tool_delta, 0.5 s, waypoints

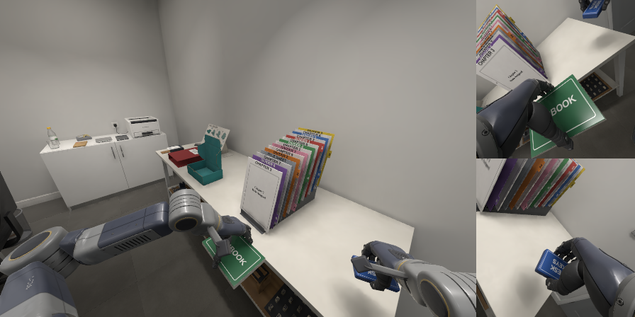R 348 436 267, 8 98 19, 38 -21 90, 51, tips 13 19 124, 21 85 126, 4 84 125, -13 85 122, -28 84 110. L -13 439 328, 0 100 0, -78 0 -62, 96, tips 15 17 121, 21 -110 122, 4 -109 124, -12 -109 121, -28 -102 103. Base. Head 16 23. Camera 1405, 0 39 92, 100 0 0

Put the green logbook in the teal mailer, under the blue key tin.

R501500500500500500485t500522495i500496500m501484497r500495499l500500500 L499500500t499469506i499516505m500510502r500506501l500500500 B550651454
